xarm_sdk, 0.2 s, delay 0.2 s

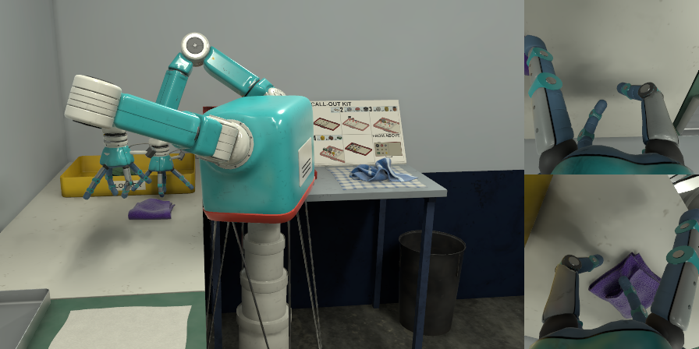R 380 -110 50, -1 0 -100, -30 95 1, 36, tips 0 -25 123, 96 0 109, 0 24 123, -96 0 109. L 325 256 160, 0 0 -100, -90 43 0, 25, tips 0 19 123, 95 0 110, 0 -19 123, -96 0 109. Base. Camera -384 1455 573, 25 -93 -26, -97 -26 0
right.set_servo_cartesian([380.3, -110.1, 50.4, 179.6, -0.8, -162.3])
right.set_gripper_position(240)
right.move_thumb(0.0, -24.7, 123.2)
right.move_index(95.8, 0.0, 108.8)
right.move_middle(0.0, 24.3, 123.3)
right.move_ring(-96.0, 0.0, 108.8)
left.set_servo_cartesian([325.4, 256.4, 160.4, 180.0, -0.2, -115.7])
left.set_gripper_position(169)
left.move_thumb(0.0, 19.5, 123.0)
left.move_index(95.0, 0.0, 109.7)
left.move_middle(0.0, -18.9, 123.2)
left.move_ring(-96.0, 0.0, 108.5)
base.move(0.0, 0.0, 0.0)

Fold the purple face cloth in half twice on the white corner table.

right.set_servo_cartesian([378.4, -104.4, 87.7, 179.7, -0.8, -162.3])
right.set_gripper_position(241)
right.move_thumb(0.0, -24.8, 123.2)
right.move_index(95.2, 0.0, 109.3)
right.move_middle(0.0, 24.5, 123.3)
right.move_ring(-96.3, 0.0, 108.5)
left.set_gripper_position(167)
left.move_thumb(0.0, 19.4, 123.0)
left.move_index(97.0, 0.0, 107.7)
left.move_middle(0.0, -19.0, 122.4)
left.move_ring(-96.1, 0.0, 108.4)
